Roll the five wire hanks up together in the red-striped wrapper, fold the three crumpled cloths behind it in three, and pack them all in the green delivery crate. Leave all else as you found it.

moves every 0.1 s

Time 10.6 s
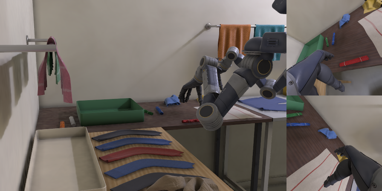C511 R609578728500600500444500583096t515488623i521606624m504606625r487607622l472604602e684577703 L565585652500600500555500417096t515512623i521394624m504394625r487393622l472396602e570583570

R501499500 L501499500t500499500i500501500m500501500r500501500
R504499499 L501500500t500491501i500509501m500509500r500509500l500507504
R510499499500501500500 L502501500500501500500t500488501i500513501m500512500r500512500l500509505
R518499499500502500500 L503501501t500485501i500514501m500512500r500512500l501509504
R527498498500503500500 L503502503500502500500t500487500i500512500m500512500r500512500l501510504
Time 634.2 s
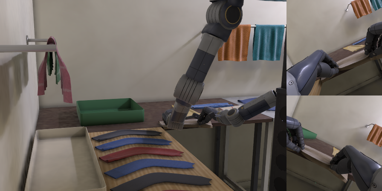C511 R576612655456572553481434573000t515539625i521550626m504549626r488547622l472549609e668557584 L540612646513572568519566427000t515461626i521449626m504448627r487451622l472451609e541548531

Rt502520492i499489496m501494497
hold
hold
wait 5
R502500500t501518493i498491496r500502500l500501500 L501501499t502479492i500511496m500506497r500501500l500499500
R502501499t500505498i499504501m499507501r498513502l497510503 L501502498t501493497i501498501m499494500r499490502l497490502
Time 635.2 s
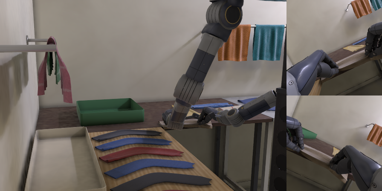C511 R576612655456572553481435573000t515539625i522549625m504549626r488547621l472549609e668557584 L540612646513572568519566427000t515461626i521450625m504448627r487451622l472451609e541548531

R501501498t500481501i501526503m499526502r498531503l497526503 L501503498t500518500i501474503m499477501r499475502l497473503
R501501498t500466500i500533501m500536501r498540501l500536500 L501502498499500500500t500533499i500464500m500469499r499467500l499465500
R501501498t500466500i499533499m501526499r500529498l502529497 L502501498t500534500i499471499r500472498l503475498
R501501497i498518497m501515498r502513498 Li499483497m501484498r502484498l502485497
R502501497t500493499m500508498r502505499l502506498 L502500497m500491499r502492498l502491497
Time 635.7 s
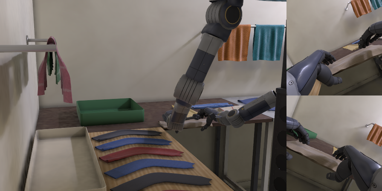C511 R576613654456572553481435573061t515508625i522585627m504583626r486587622l471587610e668557584 L540613645513573568519565427060t515492625i522416627m504417626r486415623l471415611e542548531

R502501497m500505499 L502500497
R501501498 L502501498m500498500
R501501498 L501501498i500499500r500499500
R501501497499500500500 L501501498
R502501497 L501501498
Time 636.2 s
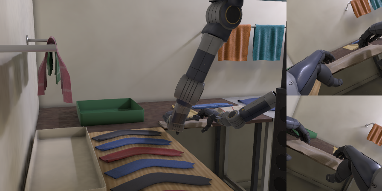C511 R576614653456572553481435573070t515504624i521589625m504589625r488590622l473591609e668557584 L540614644513572568519565427071t515496625i521411625m504410625r488410621l473412609e542548530

R502501498 L502501498
R502501499 L502501497
R501501498 L501501497
R501501497 L501501498
R501501497 L501501498
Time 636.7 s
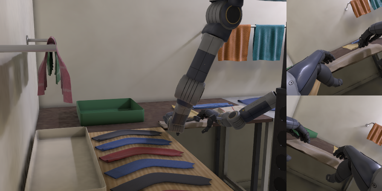C511 R577615652456573553481435574070t515504624i521589625m504589625r488590622l473591609e669557584 L541615643513572568519565427071t515496625i521411625m504410625r488410621l473412609e542548530

R502501498 L502501498
R502501498 L501501498
R501501498 L501501498499500500500
R501501498 L502501498
R501501498 L502501498
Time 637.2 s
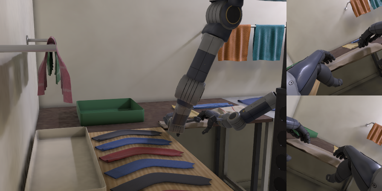C511 R577616651456573552481435574070t515504624i521589625m504589625r488590622l473591609e668557584 L541616642513573567520564426071t515496625i521411625m504410625r488410621l473412609e542548530

R502501498 L502501498
R502501497499500500500 L501501498
R502501497 L501501498
R501501498 L501501497
R501501499
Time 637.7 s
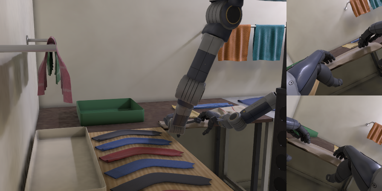C511 R577617650456573552481436574070t515504624i521589625m504589625r488590622l473591609e669557584 L541617641513573567520564426071t515496625i521411625m504410625r488410621l473412609e543548529

R501501498 L501500498
hold
L501500499
hold
hold
R501499500501500500500t500496500i500504500m500503500r500504500l500503499 L501498501t500505500i500495500m500495500r500495500l500493498
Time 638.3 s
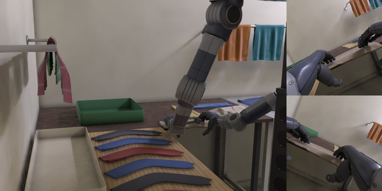C511 R577617650456573552481436574070t515504624i521589625m504589625r488590622l473591609e669557584 L541617640513573567520564426071t515496625i521410625m504410625r488410621l473412609e543548529

R501498501t500492500i500508500m500508500r500508500l500507497 L500498501501500500500t500507500i500493500m500493500r500493500l499491496
R501498501501500500500m500507500 L500497501502500501500l500493497
R501498502502500501500 L500497502l499494498
R500498502 L500497502501500501500
R500497503501500500500 L500498502502500500500
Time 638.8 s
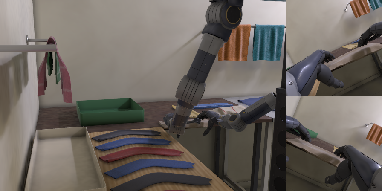C511 R577616651455572554481434573086t515496624i521597625m504597625r488598622l473597606e668557584 L541616641512572569519566427084t515503625i521404625m504404625r488403621l473405607e543548530

R499498506501500500500 L499499506
R499499510 L498499510
R498500512 L498500512
R498500512 L498500512
R498500512 L498500512
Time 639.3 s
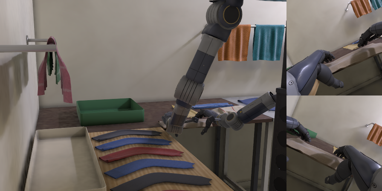C511 R575616657456571554481433572086t515496624i521597625m504597625r488598622l473597606e663556582 L539616647512571569519567428085t515503625i521404625m504404625r488403621l472404606e542549535

R497500512 L498500512
R497500512 L498499512
R498499511 L498499511
R500499507 L499499506
hold
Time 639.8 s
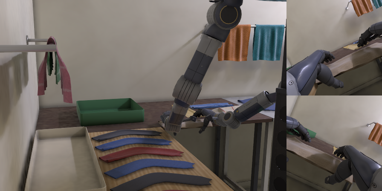C511 R574616663456571554481433572086t515496624i521597625m504597625r488598622l473597606e658556583 L538616653512571569519567428085t515503625i521404625m504404625r488403621l472404606e542550540

hold
hold
R502497499t500505500i500495500m500495500r500497500l500496502 L501497499t500497500i500504500m500504500r500505500l500504502
R502495498t500513500i500487500m500488500r500489500l500489503 L501495498t500490500i500512500m500512500r500512500l500512503
R501494497t500512500i500488500m500488500r500489500l500489503 L501494497t500490500i500512500m500512500r500512500l500512502
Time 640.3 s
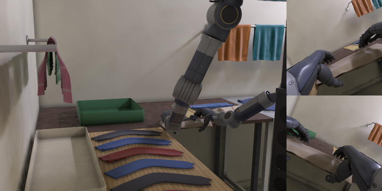C511 R574615662455571554481433572068t515505624i521588625m504588625r488590622l473588610e659556582 L538615652512571570519567428070t515497625i521412625m504412625r488412621l473413610e542549539

R501493497t500512500i500488500m500488500r500489500l499488501 L502494497t500491499i500512500m500512500r500512500l500511500
R502494497t500511500i500489500m500488500r500488500l499494499 L502493497t500491500i500511500m500512500r500511500l500507499
R502494498t500510500i500495500m500495500r500489500l499496498 L502493497t500490500i500505500m500505500r500505500l500502499
R502494498t500503500i500495500m500495500r500495500l500500499 L501494498t500491500i500505500m500505500r500505500l500502500
R501493497t500502500r500497500l500499500 L501494498t500498500m500501500r500506500l500506500
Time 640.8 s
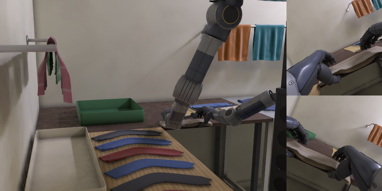C511 R575612661456571554481433572044t515517624i521576625m504576625r488576622l473578609e663556582 L538612651512571570519567428044t515483625i521425626m504424625r488424622l473422609e541549536

R502494497i500498500m500499500r500495500l500495500 L501494497t500499500m500502500r500502500l500502500
R502494498t500508499i500496500m500498500r500494500l500494500 L501494497t500497500i500502500r500505500l500505500
R502496498t500503500i500498500m500499500r500497500l500496500 L501496498t500489498i500505499m500503499
R501498498t500499500i500501500r500503500l500503500 L501498498t500497500i500502500m500501500r500502500l500502500
R501500498t500497500 L502500498t500501500i500498500r500496500l500496500
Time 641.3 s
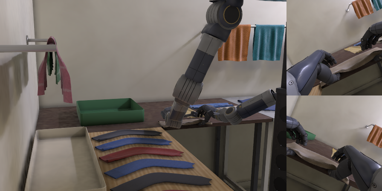C511 R575610660456571554481433572039t515520624i521573625m504574625r488573622l473575609e665556583 L538610650512571570519567428035t515478624i521429625m504426625r488429622l473428609e541548534

R501500497 L502500498
R502500497 Lt500502500
R502500498 L501499498
R502500498 L501499498
L501500498
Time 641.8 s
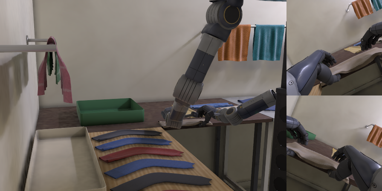C511 R575610659455571554481433572040t515519624i521575625m504574625r488575622l473577609e666557583 L539610649512571570519567428039t515480624i521426625m504426625r488425622l473424609e541548533

L501500498
hold
hold
R501500498t500504500i500496500m500496500r500495500l500497500 L501500499t500496500i500504500m500504500r500504500l500504500
R501501497t500505500i500495500r500494500l500496500 L502500498t500495500i500505500m500505500r500505500l500505500
R502501497i500495500m500495500r500494500l500496500 L502501497t500495500i500505500m500505500r500505500l500505500
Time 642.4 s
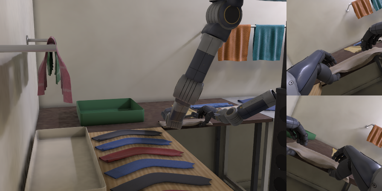C511 R575611658456571554481433572034t515522624i521571625m504571625r488571622l473574609e666557583 L539611649512571569519567428033t515477624i521429625m504429625r488429622l472427609e541548533

R502501498t500504500i500495500m500495500r500494500l500495500 Lt500496500i500505500m500505500r500505500l500505500
R502501498i500495500m500495500r500494500l500496500 L501501498t500496500i500505500m500505500r500505500l500505500
R501501497t500503500i500495500m500495500r500494500l500495500 L502501497t500496500i500505500m500505500r500505500l500505500
Rt500503500i500495500m500495500r500494500l500495500 Lt500496500i500505500m500505500r500505500l500505500
R501500498t500504500i500495500m500495500r500494500l500495500 L501500498t500496500i500505500m500505500r500505500l500505500
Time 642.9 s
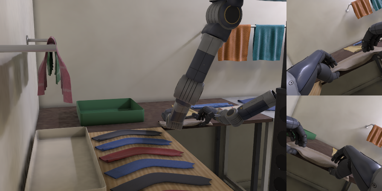C511 R575612657456571554481433572022t515527624i521564625m504563625r488561622l473567609e666557583 L539611647512571570519567428020t515471624i521437625m504437625r488436622l472435609e542548532

R502501498i500495500m500495500r500494499l500495500 Lt500496500i500505500m500505500r500505500l500505500
R502501498t500504500i500495500m500495500r500494499l500495500 L501501498t500496500i500505500m500505500r500505500l500505500
R501500498t499504500i500494500m500495500r500494500l500495500 Lt500496500i500505500m500505500r500505500l500505500
R501500498t499504500i500494500m500495500l500495500 L501501498t500495500i500505500m500505500r500505500l500505500
R501501498t500504500i500494500m500495500r500495500l500495500 Lt500495500i500506500m500505500r500505500l500505500
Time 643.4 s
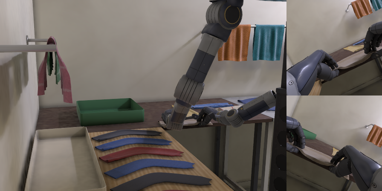C511 R576612656455571554481433572006t515533624i521554626m504555625r488552622l473558609e667557583 L539612647512571570519567428004t515464624i521445626m504446626r488445622l472444609e542548532

R502501498t500505500i500494499m500495500r500495500l500495500 L502500498t500495500i500506500m500505500r500505500l500505500
R502501498t500505500i500494499m500495500l500495500 L502500498t500495500i500506499m500506500r500505500l501506500
Rt500505500i500494499m500494500r500498499l500494500 L502501498t500493499i500507498m500507499r500505500l501505500
Rt500507499l500495500 Lt500493498i499505498m500503498r500505499
R501502499t500506498i500496499m500497498r501497499 Lt500485496i498509497m500506497
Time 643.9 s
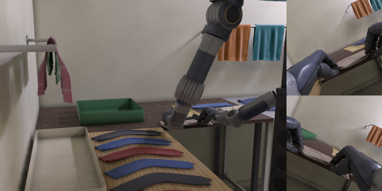C511 R576612656455571555481433572001t515534626i521550626m504551627r487550622l473550610e667557583 L540612646512571570519567429001t515464626i522449626m504448627r487449623l473451609e542548532

Rt501514496i499493498m500495497r501497499 Lt501479493i498512496m501508496
Rt502520493i499490496m500493496r501496498 Lt502477492i499513495r501505498
Rt502522492i499489495 L500502499499500500500i499513495m501509496
hold
Ri498490496m501493497r500498499
Li498513495
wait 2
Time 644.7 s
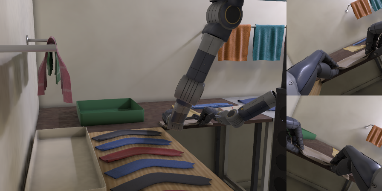C511 R576612656455571555481433572000t514535625i521549625m503550626r487549621l473549610e667557583 L540612646512571570519567429000t516464626i524450626m503448627r487450623l473451609e542548532

Re502501505 Lt501476491
hold
R503501501e506501509 L501500501
R504497504498500500500 L504496505498500499500
R506493508497500499500 L506492508497500499500
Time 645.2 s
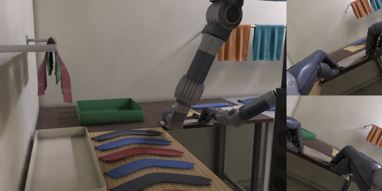C511 R576611657456571554481434572000t514536625i521549625m503550626r487548621l473549610e670557587 L540611647512571569519566428000t516464626i524450626m503448627r487452622l473451609e542548532

R506490509497500499500 L506489508497500499500
R506488509497500500500 L506488508497500500500r500502499
R505488508497500500500 L506489508497500500500
R505489507497500499500e513497524 L505489508497500499500
R506490507497500499500 L505489507498500499500
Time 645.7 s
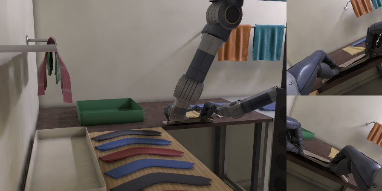C511 R579606661457575550480438576000t514536625i521549625m503549626r488547621l473549610e678557600 L543606652514575564520562424000t516464626i524450626m503448627r488455621l473451609e541548532

R505490510497499499500 L505489510498499500500
R505488516497499499500 L505488515497499499500
R505486520496499499500 L505486518496499499500
R505486521496500499500 L505486519496499499500
R504487521497500499500 L505487520496499499500
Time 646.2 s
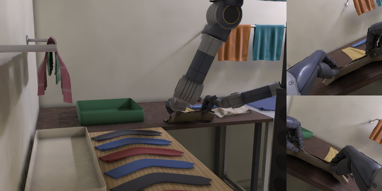C511 R581600670458579544478444580000t514536625i521549625m503549626r488547621l473549610e682555605 L546600660514579560522556420000t516464626i524450626m503448627r488455621l473451609e542549536

R504487521497499499500 L504487520497499500500
R503487523497499500500 L502487521497499500500
R501487526497499500500 L500487524497499499500
R498488528497498499500 L498488526497498499500
R497487529497498499500 L497489526497498499500
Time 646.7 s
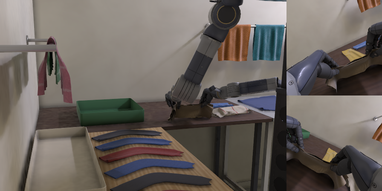C511 R581594684458583538475449583000t514536625i521549625m503549626r488547621l473549610e681555610 L546593673515582555524551417000t516464626i524450626m503448627r488455621l473451609e542550547

R497487530497499499500 L497489526497498500500
R497488529497499499500 L497487526498498500500
R498490522 L498490520
R500494510 L499495509499499500500
hold
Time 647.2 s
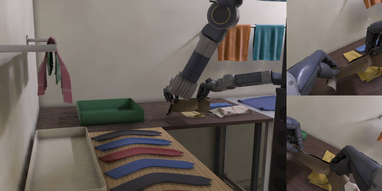C511 R580589697459585534473453584000t514536625i521549625m503549626r488547621l473549610e680549626 L545589685514585551527547416000t516464626i524450626m503448627r488455621l473451609e541549559

hold
L500499498501500500500
hold
hold
hold
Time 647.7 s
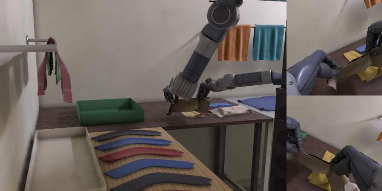C511 R580589696459584534473453584000t514536625i521549625m503549626r488547621l473549610e680549625 L544589685514584552527547416000t516464626i524450626m503448627r488455621l473451609e541549559

hold
hold
hold
hold
R497493504496498499500e502489521 L498493502496499499500
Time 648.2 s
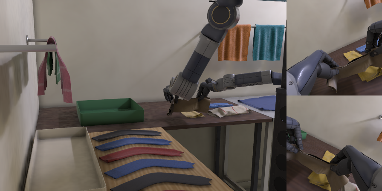C511 R580589696459585533473454584000t514536625i521549625m503549626r488547621l473549610e680549625 L544589685514585551527546416000t516464626i524450626m503448627r488455621l473451609e541549559

R494487508491497498500 L495487504491497497500
R493485510490496496500 L494484505490496496500
R493486509490496496500 L495485505490496497500
R494485509490497496500 L495484505490497497500
R494485508489497496500 L495484504490497496500
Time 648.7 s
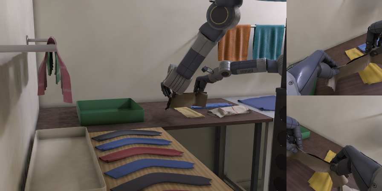C511 R576581701463592514465472589000t514536625i521549625m503549626r488547621l473549610e680537644 L541581688518592535535528411000t516464626i524450626m503448627r488455621l473451609e535544566

R493484508489496496500 L494485504490496496500
R493485509490496496500 L494486504490497496500
R493485509490497496500 L494485505490497496500
R493485509490497496500e485469521 L495485505490497496500
R493485509490497496500 L495485504490496496500
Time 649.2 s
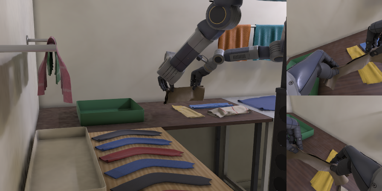C511 R572574705470595496458490590000t514536625i521549625m503549626r488547621l473549610e674520658 L539574690523595520542509410000t516464626i524450626m503448627r488455621l473451609e529536577

R494486508491497496500 L495486504491496496500
R496490504494498497500 L497491502495498498500
R499496500498499499500
hold
L501499498500500500500
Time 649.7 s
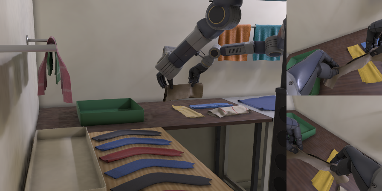C511 R570570707474596487455500589000t514536625i521549625m503549626r488547621l473549610e670514662 L537570691526596513545500411000t516464626i524450626m503448627r488455621l473451609e528531582

hold
hold
R500499499
hold
L500499499
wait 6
B501500501
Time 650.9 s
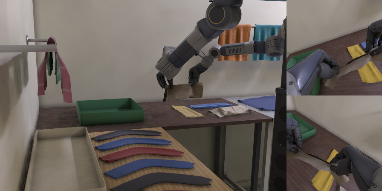C511 R570570707474596487455500589000t514536625i521549625m503549626r488547621l473549610e670514662 L537570691526596513545500411000t516464626i524450626m503448627r488455621l473451609e528531582

B506497508
R500500499 B514493519
B522490531
B530487541
B538484550
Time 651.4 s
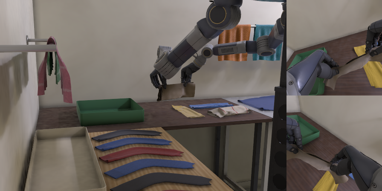C511 R557571711475596485447500585000t514536625i521549625m503549626r488547621l473549610e659514674 L526570692525596515553500415000t516464626i524450626m503448627r488455621l473451609e525531583

B544481558
B548480564
B550479568
B552479570
B552479570
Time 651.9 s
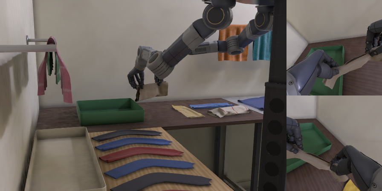C511 R518571717480596479428500570000t514536625i521549625m503549626r488547621l473549610e626514706 L492570691520596521572500430000t515464626i524450626m503448627r488455621l473451609e518531585

B550479567
B547481563
B542482557
B536485550
B529487540
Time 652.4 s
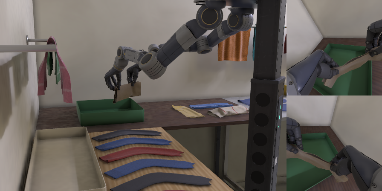C511 R480571714485596475414500551000t513536625i521549625m503549626r488547621l473549610e589514728 L461571682515596525586500448000t515464626i524450626m503448627r488455621l473451609e511531584

B522490529
B513494518
hold
hold
B500500500
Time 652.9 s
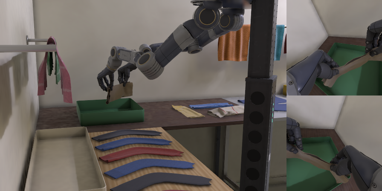C511 R470571711487596474411500546000t513536625i521549625m503549626r488547621l473549610e578514732 L454570678513596526589500454000t515464626i524450626m503448627r488455621l473451609e509531584

hold
hold
hold
hold
hold
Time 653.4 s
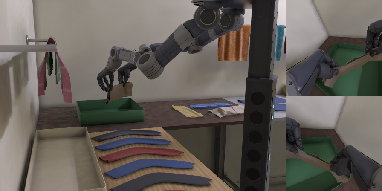C511 R470571711487596474411500546000t513536625i521549625m503549626r488547621l473549610e577514732 L453571678513596526589500454000t515464626i524450626m503448627r488455621l473451609e509531584

hold
hold
hold
hold
hold
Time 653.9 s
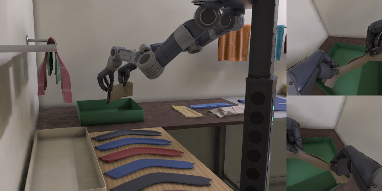C511 R470571711487596474411500546000t513536625i521549625m503549626r488547621l473549610e577514732 L453570678513596526589500454000t515464626i524450626m503448627r488455621l473451609e509531584

hold
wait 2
R502499500 L501499500
R502499502 L502499502 B500500502
R504499503500501500500 L503499504500501500500 B500500504
R505499504 L503499505 B500500505
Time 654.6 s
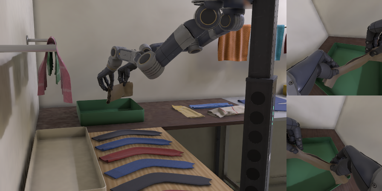C511 R470570711487596474411500546000t513536625i521549625m503549626r488547621l473549610e577514732 L453570678513596526589500454000t515464626i524450626m503448627r488455621l473451609e509531584

R506500506500501500500 L504499506500501500500 B500500506
R506500507500502500500 L505499508500502500500 B500500508
R507499508500502500500 L505499510500502500500 B500500510
R509499510500502500500 L505499511500502500500 B501500511
R510499512500503500500 L506499512500503500500 B501500512
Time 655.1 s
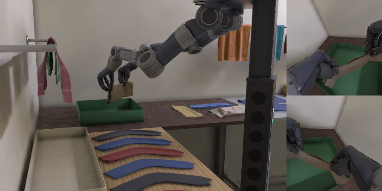C511 R470571711487596474411500546000t513536625i521549625m503549626r488547621l473549610e578515733 L453570678514596526589500454000t515464626i524450626m503448627r488455621l473451609e509530585

R510499512500503500500 L507500514500503500500 B500499514
R511499514500503500500 L508500515501503501500 B500499516
R513499515500503500500e510499507 L509499517501503501500 B501500517
R513499515500503500500e511498507 L509499518500504500500 B501500517
R513499516501504500500e512500506 L509499519500504500500 B500500518
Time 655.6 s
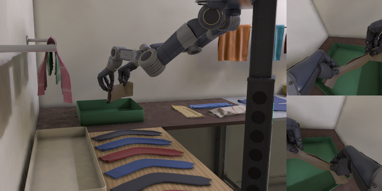C511 R470571711487596474411500546000t513536625i521549625m503549626r488547621l473549610e577516735 L453570679513596526588500453000t515464626i524450626m503448627r488455621l473451609e510528585

R514500517500504500500e514502506 L509499519500504500500 B500500520
R516500518500504500500 L511499520500504500500 B501500521
R516499519500504500500 L511499521500504500500 B501499521
R516499520500504500500 L511500522500504500500 B500499522
R516499521500505500500 L511499524500505500500 B500500523
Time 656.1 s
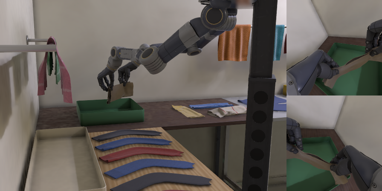C511 R471571711486596474411500546000t513536625i521549625m503549626r488547621l473549610e577518737 L454570679514596526589500454000t515464626i524450626m503448627r488455621l473451609e512526586

R517499520500505500500e515500507 L512498524500505500500 B501500523
R517499520500505499500 L511499523501505500500 B501500523
R517499521500504499500 L511500523501505500500e498492518 B500499524
R517499521500504500500 L512499524500505500500e498491519 B500499525
R518499521500505500500 L512498525500505501500e499492520 B501500525
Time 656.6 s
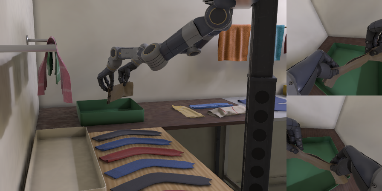C511 R471571711487596474411501546000t513536625i521549625m503549626r488547621l473549610e577518738 L453570679514596526588500453000t515464626i524450626m503448627r488455621l473451609e514522587

R518499521500505500500 L513499525500504501500 B501500524
R517500521500505500500 L511500523500504500500 B501500524
R517499521501505500500 L511499523500505500500 B501499524
R517499521501505500500e517499505 L512499523500505500500 B501499524
R517499520500505500500e517498506 L512499523500505500500 B500500523
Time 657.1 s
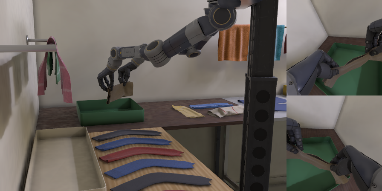C511 R470571712487596474412500547000t513536625i521549625m503549626r488547621l473549610e576520739 L453570679514596525589500454000t515464626i524450626m503448627r488455621l473451609e517519590

R516499520500504500500 L512499523500505500500 B500500523
R516499519500504500500 L512499521501504500500 B500500522
R516499518500504500500 L511498521501504500500 B501499522
R515499518500504500500 L510499521500504500500 B501500521
R514499518500504500500 L510499520500504500500 B501500520
